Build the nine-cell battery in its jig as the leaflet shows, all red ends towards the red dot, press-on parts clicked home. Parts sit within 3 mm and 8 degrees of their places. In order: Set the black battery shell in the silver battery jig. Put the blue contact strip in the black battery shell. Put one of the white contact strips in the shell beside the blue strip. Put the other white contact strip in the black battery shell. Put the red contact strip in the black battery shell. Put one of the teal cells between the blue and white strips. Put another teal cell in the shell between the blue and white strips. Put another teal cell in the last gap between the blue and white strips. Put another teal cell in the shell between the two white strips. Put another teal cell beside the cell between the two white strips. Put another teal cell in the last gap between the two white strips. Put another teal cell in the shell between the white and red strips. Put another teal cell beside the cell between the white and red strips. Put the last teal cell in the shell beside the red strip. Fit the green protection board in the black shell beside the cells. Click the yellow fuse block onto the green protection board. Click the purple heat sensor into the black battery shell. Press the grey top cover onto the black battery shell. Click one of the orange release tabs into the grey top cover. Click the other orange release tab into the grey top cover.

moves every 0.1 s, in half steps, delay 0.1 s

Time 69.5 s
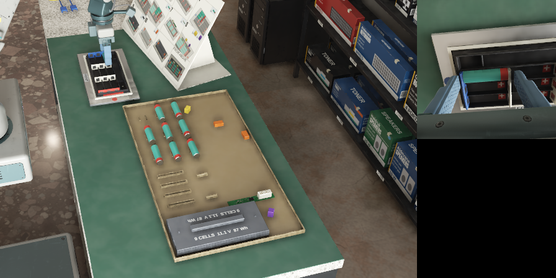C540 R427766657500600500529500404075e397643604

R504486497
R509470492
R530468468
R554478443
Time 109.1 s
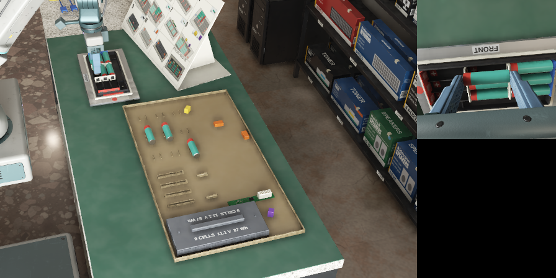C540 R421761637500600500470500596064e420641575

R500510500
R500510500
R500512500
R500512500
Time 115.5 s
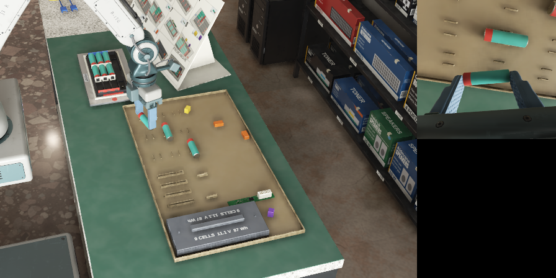C540 R463760575500600500559500419064e414632557

R473490548500420500500e494494491
R474492548500420500500
R474494548500420500500
R473496550500420500500
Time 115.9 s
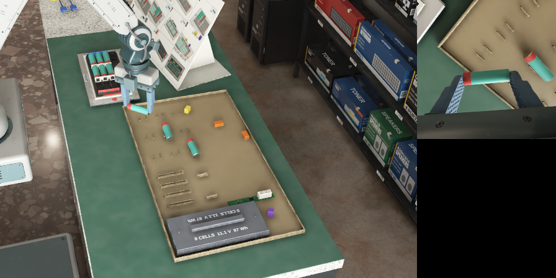C540 R458758585500600500594500467064e412630556

R473498550500420500500
R473500550500418500500
R473500550500418500500
R473500550500420500500
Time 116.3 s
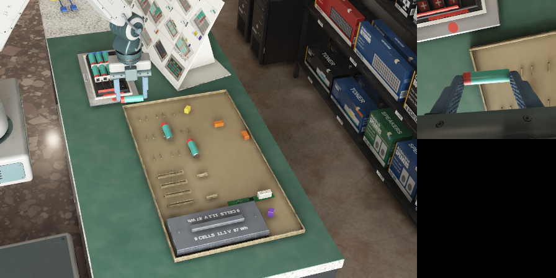C540 R451758597500600500594500534064e413631557

R473500550500420500500
R473500550500420500500
R473500548500420500500
R473500548500420500500
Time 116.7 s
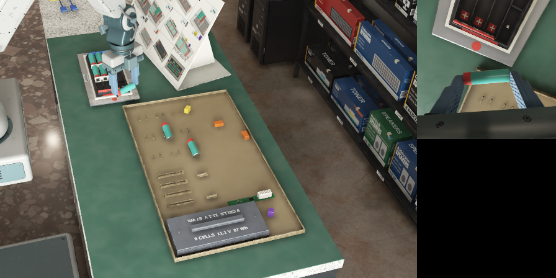C540 R446758607500600500565500576064e415632558

R475500550502420500500
R473502550502420500500
R473504548500420500500
R474504546500424500500
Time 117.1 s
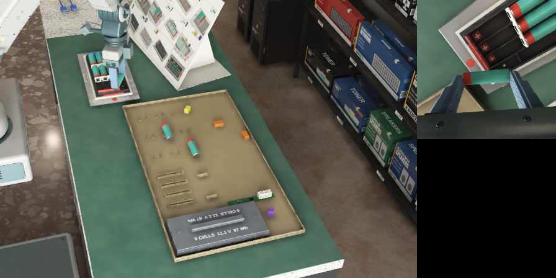C540 R440758617500600500510500599064e419636559

R480510536500440500500
R486514525500460500500
R494510513500480500500
hold
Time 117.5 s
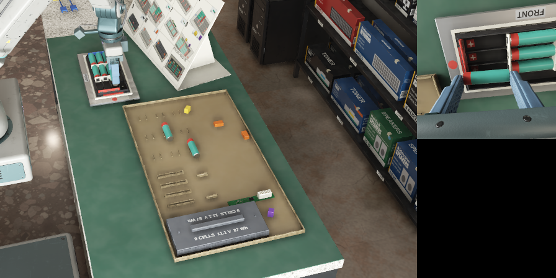C540 R437761624499600500471500596064e424640562

hold
hold
R500502500
R500506500
R500508500
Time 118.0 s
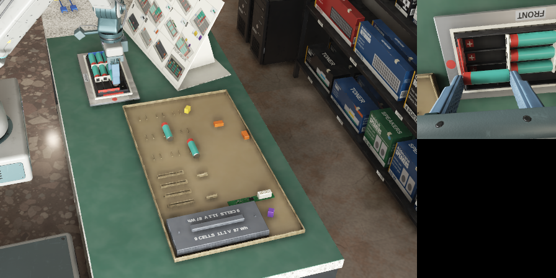C540 R437761624500600500471500596064e424641563

R500510500
R500510500
R500512500
R500512500
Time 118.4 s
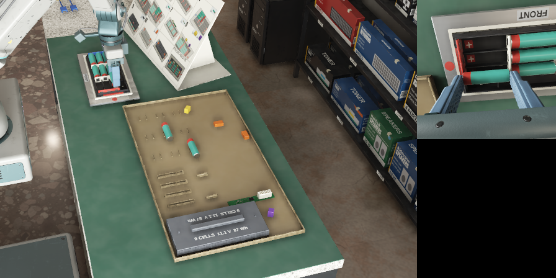C540 R437764624499600500471500596064e425642564

R500512500
R500510500
R500506500
hold
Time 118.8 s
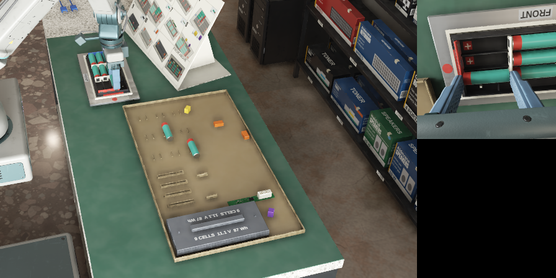C540 R437766624500600500471500596064e426643565

hold
R500502500500500500511
hold
R500502498
hold
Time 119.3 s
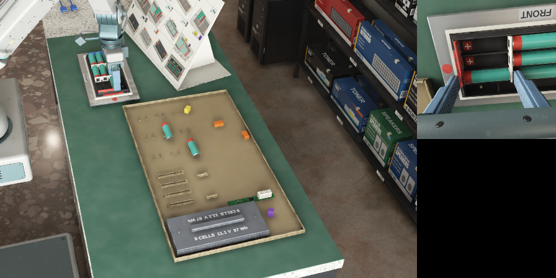C540 R437766624500600500471500596075e426643565

R502496498500502500500
R503480495500508500500
R510468488500520500500
R521472474500546500500
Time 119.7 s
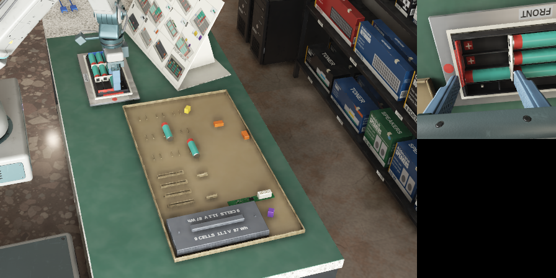C540 R437763623500600500475500597075e424641563

R531484461500568500500
R536494456500578500500
R538498454500580500500
R538498454500580500500
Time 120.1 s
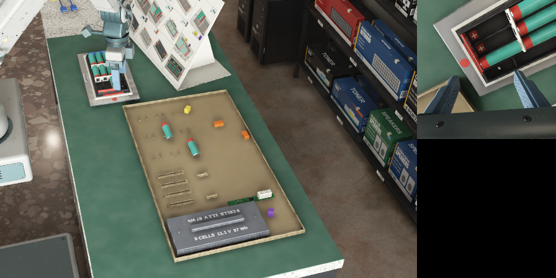C540 R443760617500600500517500599075e421637560

R538498452500580500500
R536498454500578500500
R536500454500578500500
R538500454500580500500
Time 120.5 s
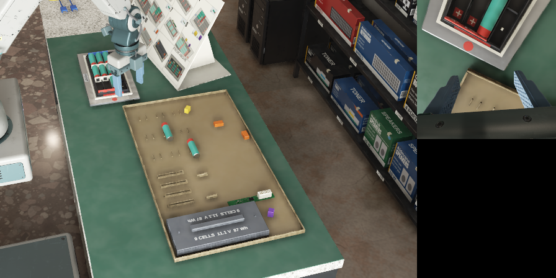C540 R451760607500600500569500572075e418635559

R538500454500580500500
R536500454500578500500
R536500454500578500500
R536500454500580500500
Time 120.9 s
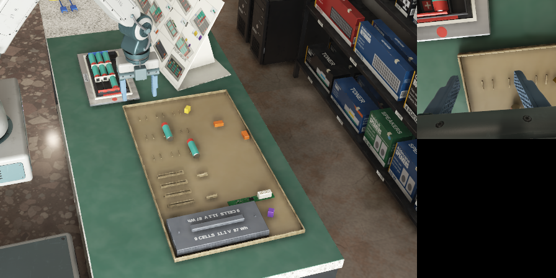C540 R459760596500600500599500515075e417634558

R536500454500580500500
R536500454500580500500
R538502454500578500500
R538502454500578500500
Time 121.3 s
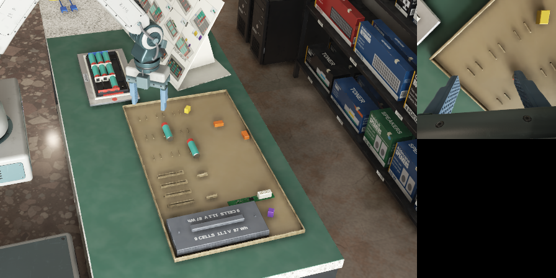C540 R467760586500600500590500456075e418635558

R536502454500580500500
R534504455500578500500
R533506459500572500500
R527512468500556500500
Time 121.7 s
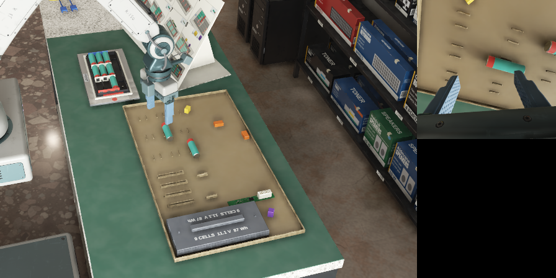C540 R474760578500600500557500418075e419636558

R516514479500536500500
R508510490500516500500
R502502498
hold
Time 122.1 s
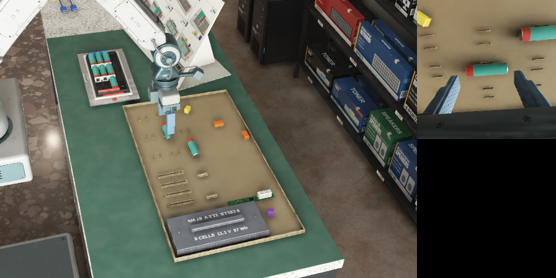C540 R478763573500600500530500405075e422638559

hold
R502510500
R502522500
R502526500
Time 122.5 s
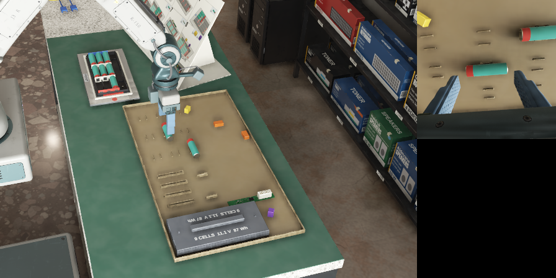C540 R478764573500600500531500405075e423639559

R500524500
R500518500
R500512500
hold
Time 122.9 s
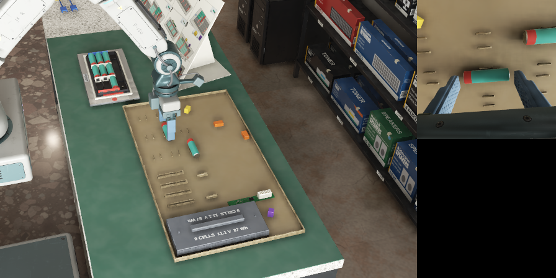C540 R478769573500600500531500405075e425641560

hold
R500500500
hold
R500500500500502500460
R500500500500502500460
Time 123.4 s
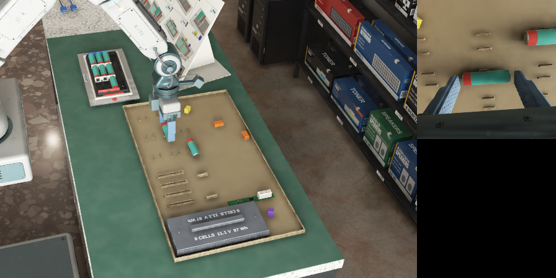C540 R478769573500600500531500405069e426641560

R500500500500500500490
R500500500500500500490
R500496500500500500490
R498478502500498500500
R495460505500490500500
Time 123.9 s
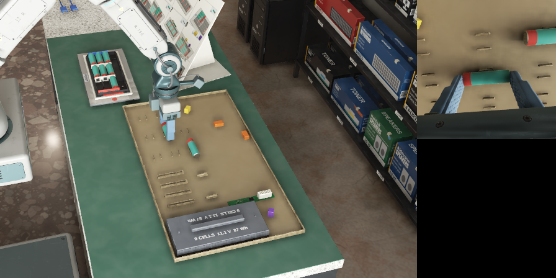C540 R478768573500600500530500405064e424640560

R481456518500464500500
R466462535500438500500
R459474542500424500500
R458484545500418500500
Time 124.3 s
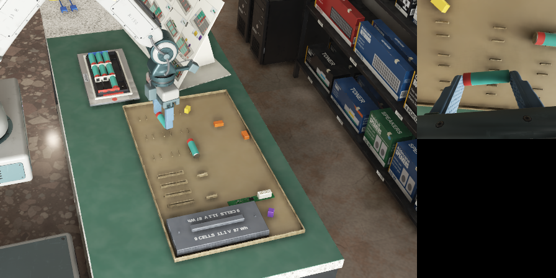C540 R475761577500600500553500415064e419636558

R458490545500418500500
R458492545500420500500
R458494545500420500500
R458498545500420500500
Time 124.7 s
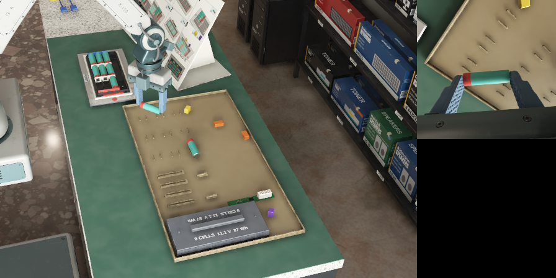C540 R466758587500600500592500460064e416633557

R458500545500420500500
R458500545500420500500
R458498545500420500500
R458498545500420500500
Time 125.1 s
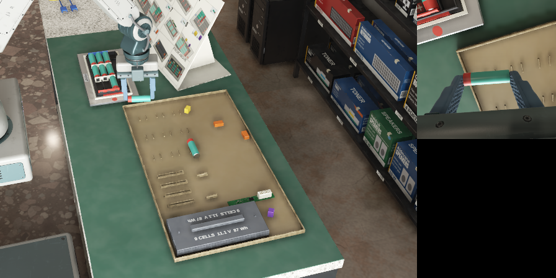C540 R455758597500600500597500526064e414632558

R457500543500418500500
R457502543500418500500e508506498
R458500545500420500500e510508500
R458500545500420500500
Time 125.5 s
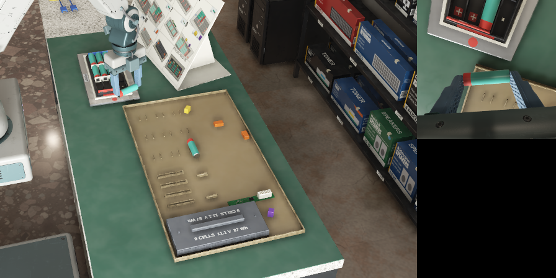C540 R447758607500600500565500576064e415633558

R456502545500420500500
R456502545500420500500
R458502545500420500500
R461504542500424500500
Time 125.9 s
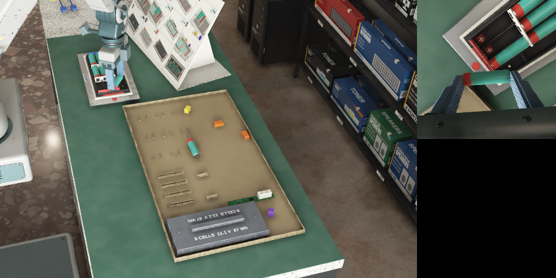C540 R438758615500600500518500598064e417635560

R470510532502440500500
R480514522502460500500
R488510510500480500500
hold
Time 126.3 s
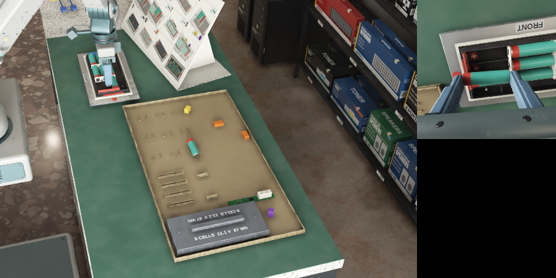C540 R431760622500600500472500596064e421638563

hold
hold
hold
hold
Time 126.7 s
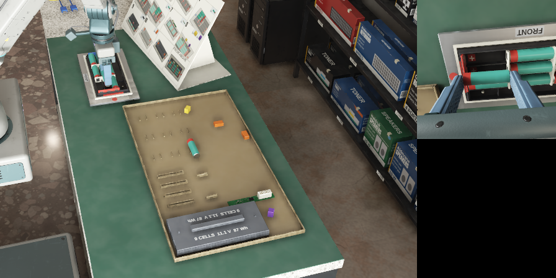C540 R431761622500600500471500596064e421638563

R502504502
R504508501
R502510502
R500510500
R498512500
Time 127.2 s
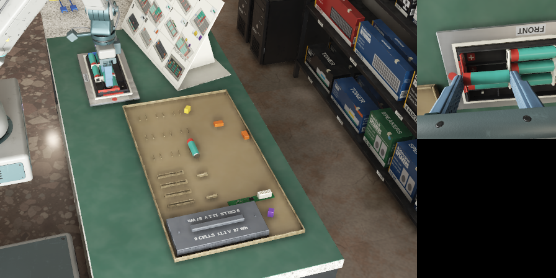C540 R432762623500600500471500596064e422639563

R500512500
R500512500
R500510500
R500508500
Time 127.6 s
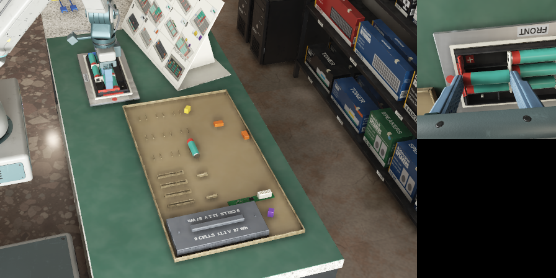C540 R432765623500600500471500596064e423640565

R500504500
hold
hold
R500502500500500500511
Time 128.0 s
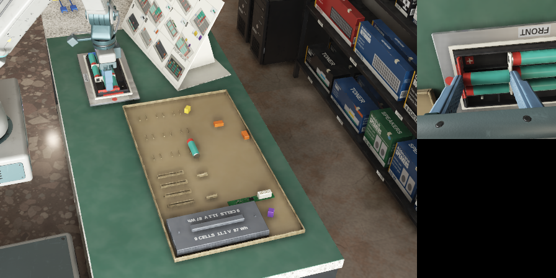C540 R432766623500600500471500596064e423641565

hold
hold
hold
R502494498
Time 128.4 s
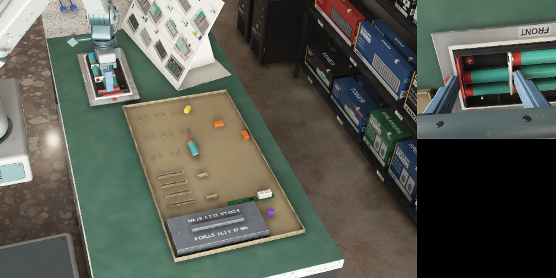C540 R432766623500600500471500596075e423641565

R505478493500506500500
R517468482500522500500
R536474465500548500500
R551486449500570500500
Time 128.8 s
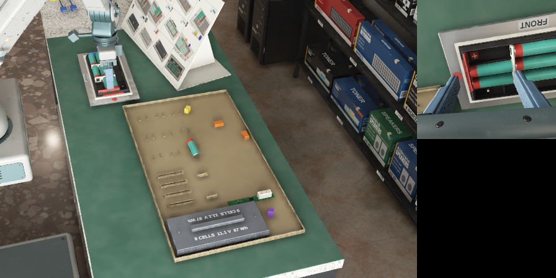C540 R434761620500600500482500598075e421638563

R558494442500578500500
R558496440500580500500
R558498440500580500500
R558500440500580500500
